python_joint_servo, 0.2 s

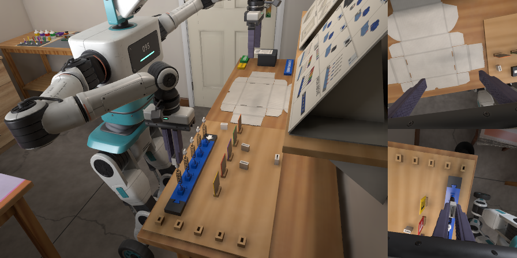R joints 101 68 -93 123 -83 94 -38, 372 -292 177, 1 -1 -100, -100 -4 -1, 13. L joints 122 58 -106 90 -73 102 -149, 466 362 284, 0 0 -100, 0 -100 0, 128. Torso joints 361. Base. Camera 692 -838 700, -35 75 -56, 93 37 -8
right.servo_j([1.768, 1.194, -1.617, 2.140, -1.445, 1.648, -0.661])
right.gripper.move(0.013)
left.servo_j([2.132, 1.018, -1.850, 1.563, -1.282, 1.776, -2.606])
left.gripper.move(0.128)
torso.move(0.361)
base.move(0.000, 0.000, 0.000)

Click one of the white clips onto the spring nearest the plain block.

right.servo_j([1.756, 1.196, -1.622, 2.142, -1.455, 1.636, -0.662])
right.gripper.move(0.000)
